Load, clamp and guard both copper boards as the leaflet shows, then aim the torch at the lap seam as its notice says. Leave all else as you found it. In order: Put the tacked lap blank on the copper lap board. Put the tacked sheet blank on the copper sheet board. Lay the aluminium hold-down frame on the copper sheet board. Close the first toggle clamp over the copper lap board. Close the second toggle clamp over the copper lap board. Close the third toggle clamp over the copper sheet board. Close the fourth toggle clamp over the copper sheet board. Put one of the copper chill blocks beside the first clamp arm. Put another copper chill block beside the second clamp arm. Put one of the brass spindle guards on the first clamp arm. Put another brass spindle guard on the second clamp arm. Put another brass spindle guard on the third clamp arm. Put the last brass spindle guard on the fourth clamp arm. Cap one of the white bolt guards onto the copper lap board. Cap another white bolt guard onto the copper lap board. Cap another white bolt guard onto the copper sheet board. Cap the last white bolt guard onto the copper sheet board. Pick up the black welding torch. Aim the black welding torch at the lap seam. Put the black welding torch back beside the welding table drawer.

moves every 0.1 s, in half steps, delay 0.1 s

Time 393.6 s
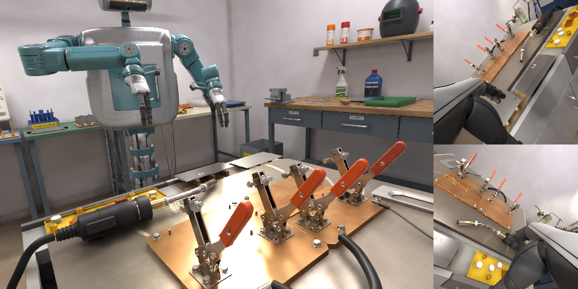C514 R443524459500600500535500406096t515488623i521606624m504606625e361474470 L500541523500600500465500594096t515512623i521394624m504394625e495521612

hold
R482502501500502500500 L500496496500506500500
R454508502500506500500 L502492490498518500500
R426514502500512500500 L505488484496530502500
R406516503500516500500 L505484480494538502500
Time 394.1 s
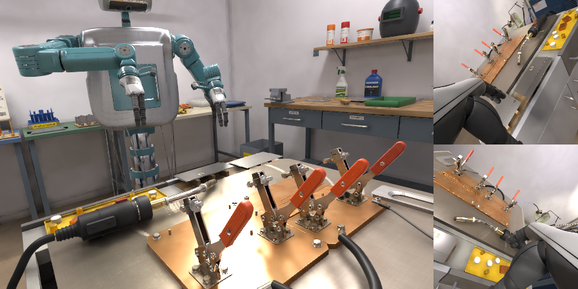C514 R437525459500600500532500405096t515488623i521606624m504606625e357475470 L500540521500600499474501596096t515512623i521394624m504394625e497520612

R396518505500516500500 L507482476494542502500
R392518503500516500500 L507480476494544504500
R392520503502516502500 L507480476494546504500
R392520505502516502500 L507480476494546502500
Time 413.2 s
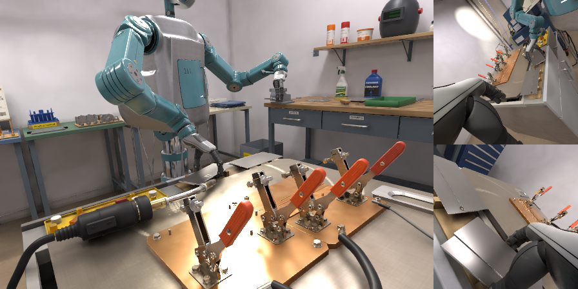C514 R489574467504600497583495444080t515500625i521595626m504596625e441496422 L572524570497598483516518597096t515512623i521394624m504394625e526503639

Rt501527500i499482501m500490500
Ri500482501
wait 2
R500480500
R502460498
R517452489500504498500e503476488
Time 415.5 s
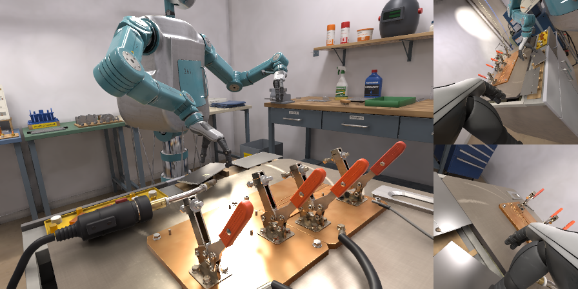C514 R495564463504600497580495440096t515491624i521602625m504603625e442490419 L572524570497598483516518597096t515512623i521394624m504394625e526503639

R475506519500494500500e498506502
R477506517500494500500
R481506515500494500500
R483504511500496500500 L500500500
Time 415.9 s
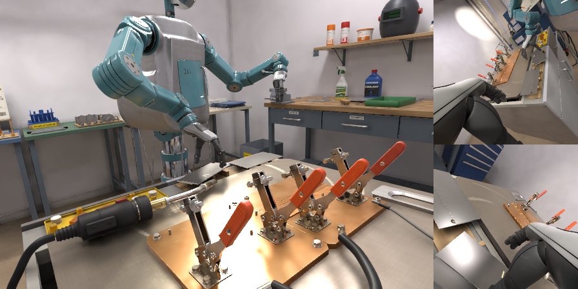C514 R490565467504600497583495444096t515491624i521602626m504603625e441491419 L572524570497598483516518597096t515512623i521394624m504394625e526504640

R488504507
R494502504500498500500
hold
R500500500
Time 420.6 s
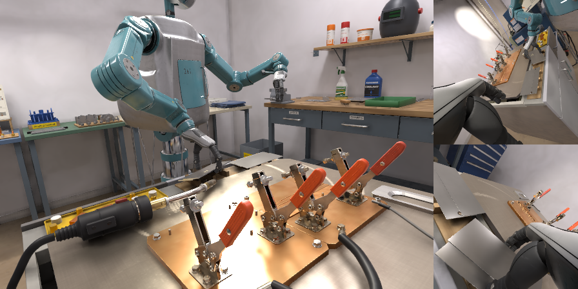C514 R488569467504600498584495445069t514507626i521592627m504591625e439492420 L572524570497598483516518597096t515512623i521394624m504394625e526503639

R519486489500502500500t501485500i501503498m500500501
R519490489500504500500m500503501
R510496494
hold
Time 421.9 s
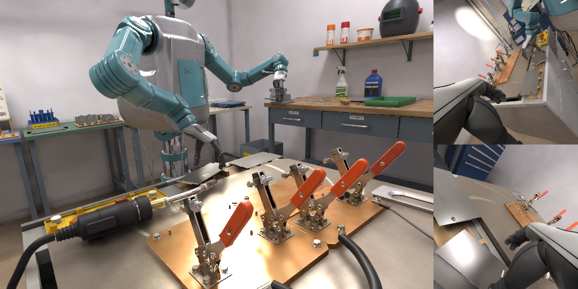C514 R490566466504600497583495445095t515492624i521603625m504602626e439491419 L572525570497598483516518597096t515512623i521394624m504394625e526503639

R488506509500498500500
R490504508500496500500
R490504506
R492504504
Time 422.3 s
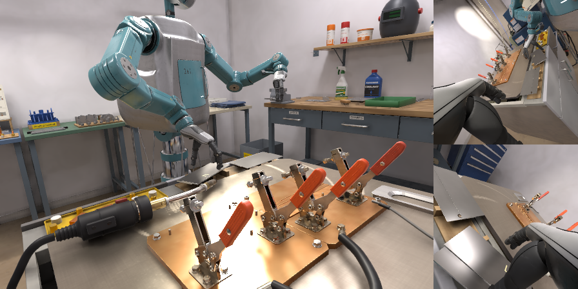C514 R487567468505600497584494447096t515491624i521602626m504603626e438492420 L572525570497598483516518597096t515512623i521394624m504394625e526503639

R496502502498500498500
hold
R500500500500500500500
hold
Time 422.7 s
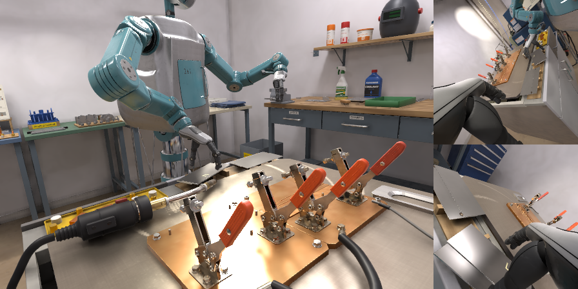C514 R486567468505600496584494447096t515491624i521602626m504603626e438493420 L572525570497598483516518597096t515512623i521394624m504394625e526503639

hold
R500510500
R500526500
R500530500
R500526500
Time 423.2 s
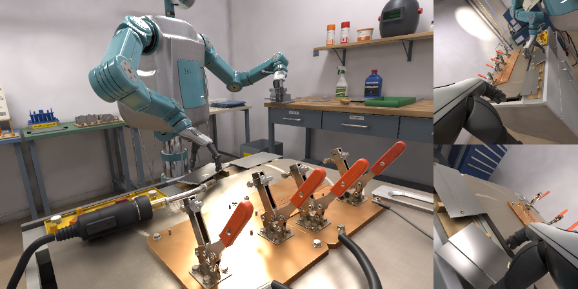C514 R486569468505600497584494447096t515491624i521602626m504603626e438494420 L572524570497598483516518597096t515512623i521394624m504394625e526503639

R504520498
R506514496
R506510496e510498500
R502508498
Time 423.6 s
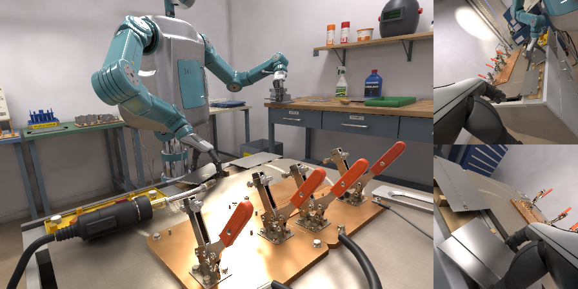C514 R487574468505600497584494447096t515491624i521602626m504603626e439496421 L572524570497598483516518597096t515512623i521394624m504394625e526503639

hold
hold
hold
Rt500502501i500499500m500497500
Ri500493500m500492500
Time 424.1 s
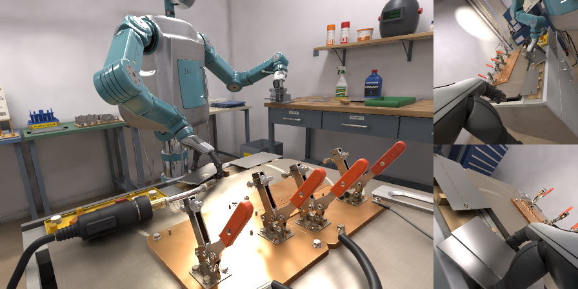C514 R487575468505600497584494447096t515490624i521601626m504603626e440496422 L572525570497598483516518597096t515512623i521394624m504394625e526503639

Ri500492500m500489500
Rt500501500i500493499m500489500
Ri500493499m500489500
Ri500492499m500496499
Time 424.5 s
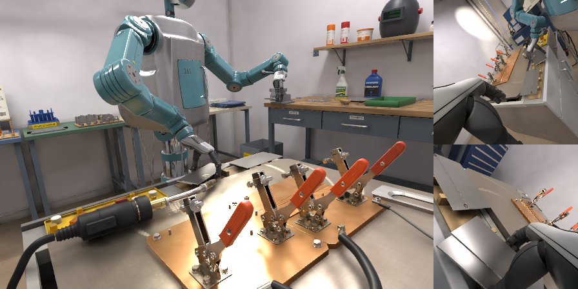C514 R487575467505600497584494447086t515490624i521591626m504591626e440496422 L572525570497598483516518597096t515512623i521394624m504394625e526503639

Ri500501499m500501499
Rt500513503i500499501m500498500
Rt500524504i500491501m500494500
Rt500532503i499482500m500489499
Ri499480499
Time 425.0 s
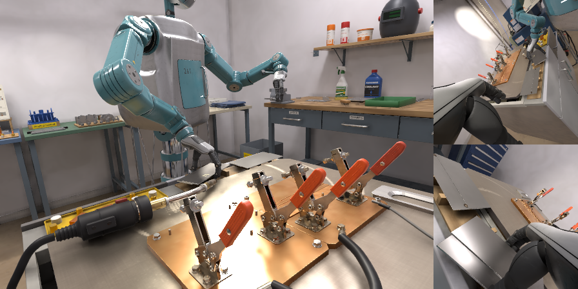C514 R487575468505600497584494447082t515493624i521590626m504590625e440496422 L572524570497598483516518597096t515512623i521394624m504394625e526503639

Rm501489499
hold
Rt501527502
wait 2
R500496502
R500486502
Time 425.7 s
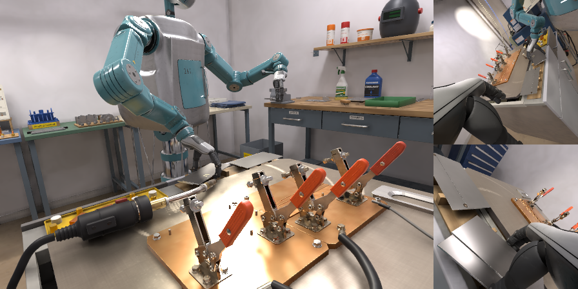C514 R487575467505600497584494447078t515496625i521590626m504588625e440496421 L572525570497598483516518597096t515512623i521394624m504394625e526503639

R500476500
R500470500
R500466500
R500468500t502528499i500481498m500496499
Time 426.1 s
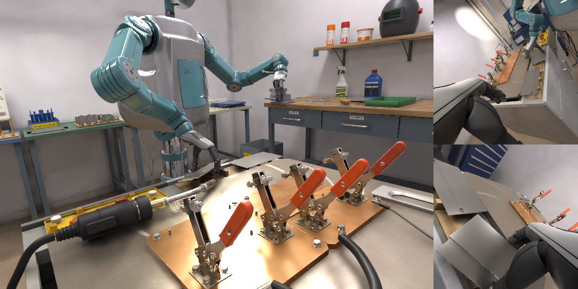C514 R488570468505600497584494447061t515505627i521582626m505580625e439494421 L572524570497598483516518597096t515512623i521394624m504394625e526503639

R500474498t501521496i500488498m500494499
R500474500i500491498m500494499
R498482500t499496499i500500501m499493501
R500492500t499485501i500512502m499505502
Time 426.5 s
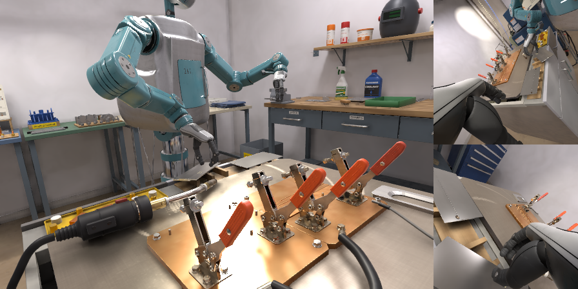C514 R487565468505600497584494447025t516530624i521567624m505573624e438492419 L572525570497598483516518597096t515512623i521394624m504394625e526503639

Rt499481500i500517501m500512501
R500500500t500487500
hold
R500500500
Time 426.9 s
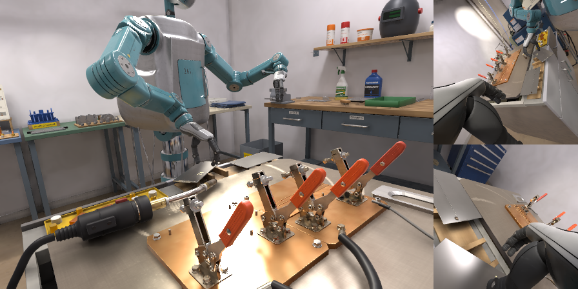C514 R487564467505600497584494447058t515511624i521584625m504583625e437491419 L572525570497598483516518597096t515512623i521394624m504394625e526503639

Rt500501500i500499500m500499500
R498502504500498500500t500496500i500504500m500505500
R494504510500494500500t500490500i500510500m500510500
R489506515500492500500t500485500i500515500m500515500
R487506519500490500500t500487500i500511501m500515500
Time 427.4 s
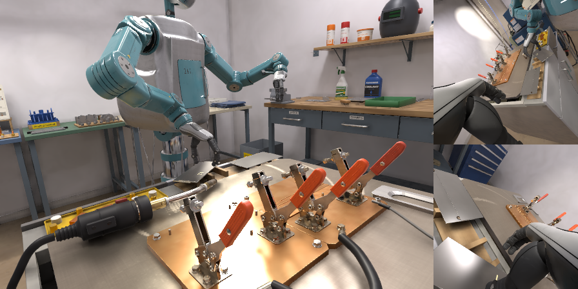C514 R487564468505600497585494448064t515508624i521587625m504586625e437492419 L572525570497598483516518597096t515512623i521394624m504394625e526503639

R487506521500488500500t500490499
R487506521500488500500i500504499
R485506519502490502500m500501500
R487506517502490502500t500499500
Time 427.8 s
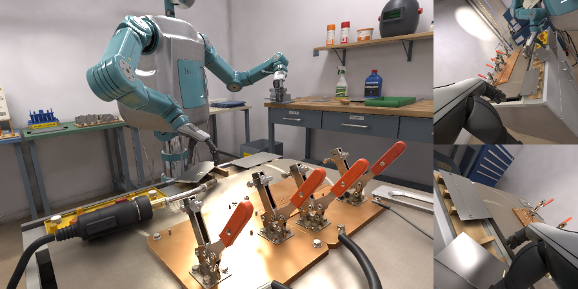C514 R484566473506600497589494455096t515491624i521601626m504603625e437493420 L572525570497598483516518597096t515512623i521394624m504394625e526503639

R491506514500492500500
R494504510500494500500
R496502506500496500500
hold
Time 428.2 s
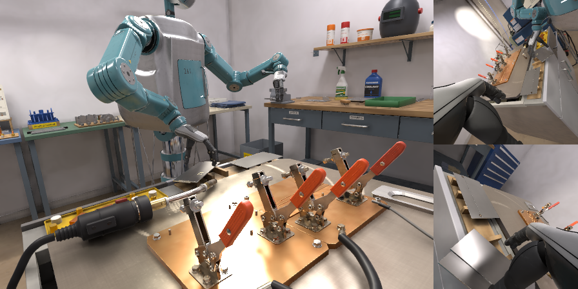C514 R482567476505600498592495461096t515490624i521599626m504603625e436494421 L572525570497598483516518597096t515512623i521394624m504394625e526503639

hold
R500516504
R502532506
R502534504e516514509
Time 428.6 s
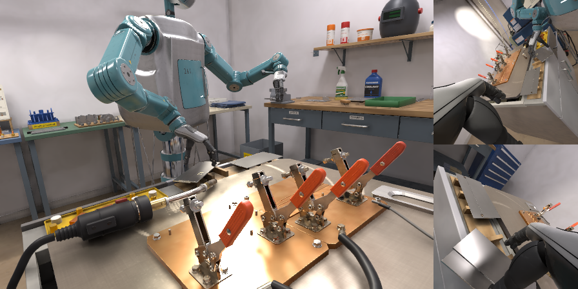C514 R482568476505600498592494462096t515490624i521599626m504603625e437495421 L572524570497598483516518597096t515512623i521394624m504394625e526503639

R500528500500498500500e510506504
R500516498
hold
hold
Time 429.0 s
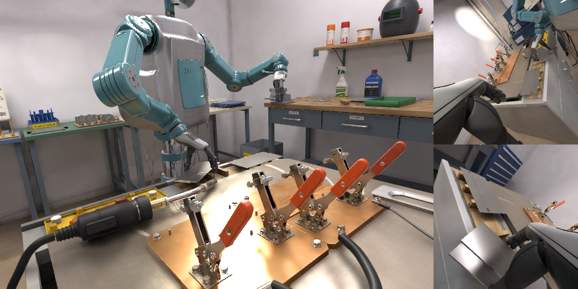C514 R482574477505600498592494462096t515490624i521599626m504603625e438497423 L572524570497598483516518597096t515512623i521394624m504394625e526503639

Rt500503501i501503499m500497500
Rt500508501i500497499m500492500
Rt500512500i500493499m500488500
Rt500510500i500493499m500490500
Rt500498500i500502500m499500500
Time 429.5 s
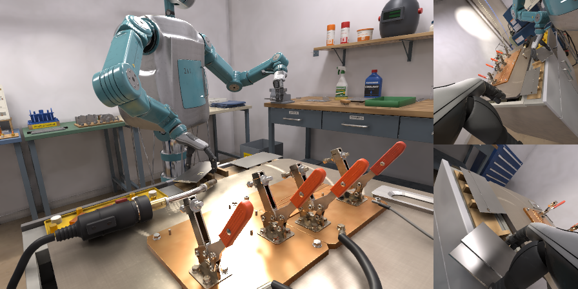C514 R482574477505600498593495462083t515497625i521596626m504596625e438497423 L572525570497598483516518597096t515512623i521394624m504394625e526503639

Rt500502501i500500501m499500500
Rt500508502i500497501m500499500
Rt500511501i500494501m501497500
Rt500509501m501496500
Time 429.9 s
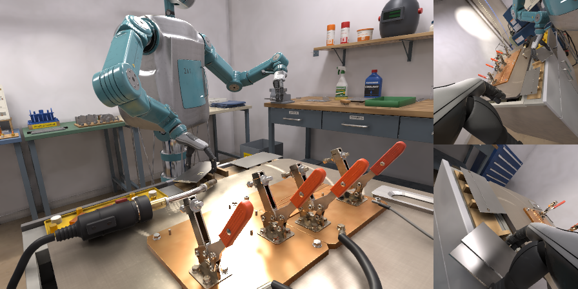C514 R482574477505600498593495462082t515499625i521596626m504596625e438497423 L572524570497598483516518597096t515512623i521394624m504394625e526503639

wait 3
R502500498
R508500492500502500500
R515498483500504500500
R519498477500504500500
R517500477500504500500
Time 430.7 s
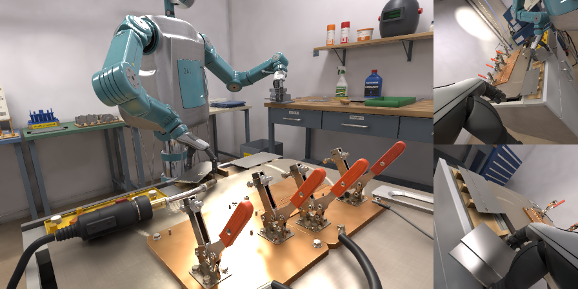C514 R483574475505600498592495461082t516498625i521595626m504595625e438497422 L572524570497598483516518597096t515512623i521394624m504394625e526503639

R517500479500504500500
R515498479500506500500
R513498481500512500500
R507500484500524500500
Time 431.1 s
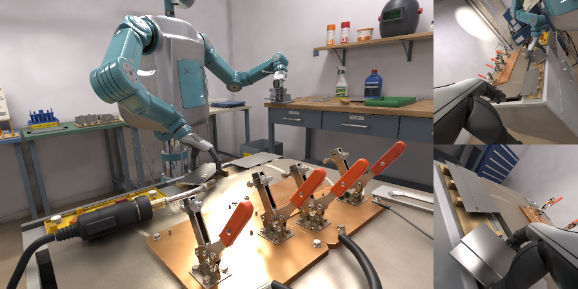C514 R487574470505600498591495458082t516498625i521595626m504595625e438494421 L572524570497598483516518597096t515512623i521394624m504394625e526503639

R501500484500542500500e515522513
R497500484500554500500e519530519
R493500486500554500500e513530521
R491498488498544500500
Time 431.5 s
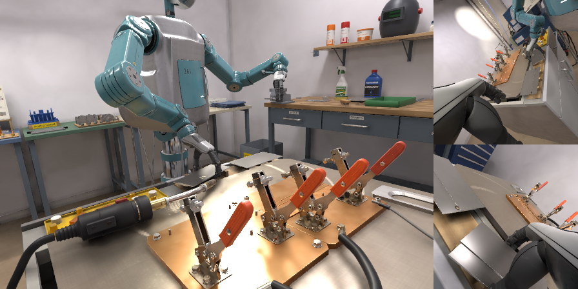C514 R487574467504600497575495434082t515498625i521595626m505595625e440498423 L572525570497598483516518597096t515512623i521394624m504394625e526504640

R492500494498524500500
hold
R500498500500502500500
hold
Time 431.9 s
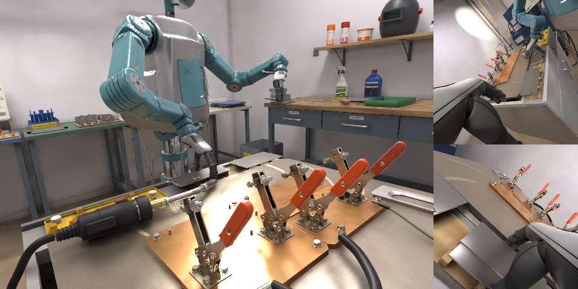C514 R486574465503600496560495421082t515498625i521595626m505595625e441501425 L572524570497598483516518597096t515512623i521394624m504394625e526503639

R498500500
R500504500
R500506500
Rt501510501
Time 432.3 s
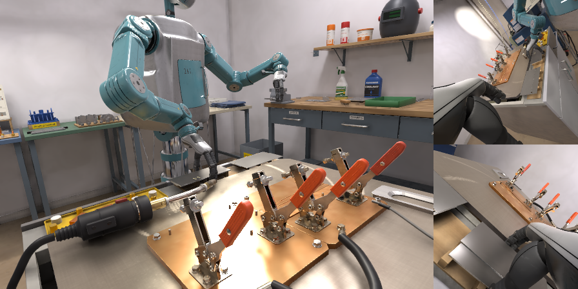C514 R486574465504600496560495420082t515498625i521595626m505595625e441501425 L572524570497598483516518597096t515512623i521394624m504394625e526503639

R500504500
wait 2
Rt501507501
R500502500t500502500i500499500m500499500
Rt500499500i500501500m500501500
Rt500499500i500501500m500502500
Rt500498500i500502500m500502500
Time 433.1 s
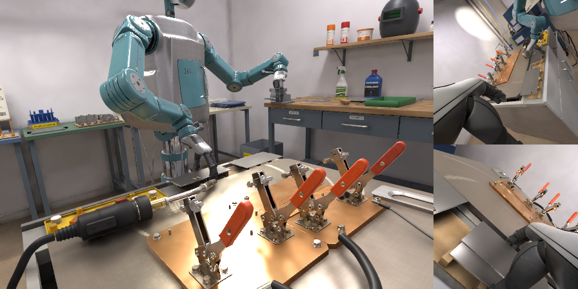C514 R486575465503600496560495420083t515498625i521596626m505595625e441502425 L572525570497598483516518597096t515512623i521394624m504394625e526503639

Rt500498500i500502500m500503500
Rt500498500i500502500m500503500
Ri500500501
hold
Ri500499500m500503500
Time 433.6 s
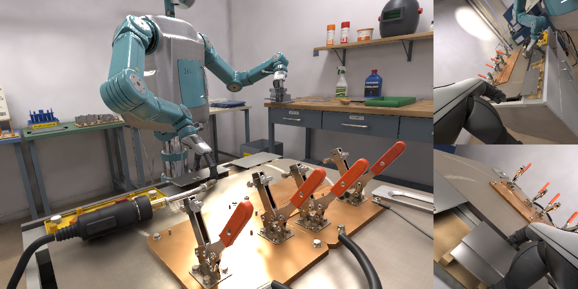C514 R486575465503600496560495420089t514495625i521600626m505599625e441502426 L572524570497598483516518597096t515512623i521394624m504394625e526503639

Rt501499500i500500499
Ri500501500
hold
hold
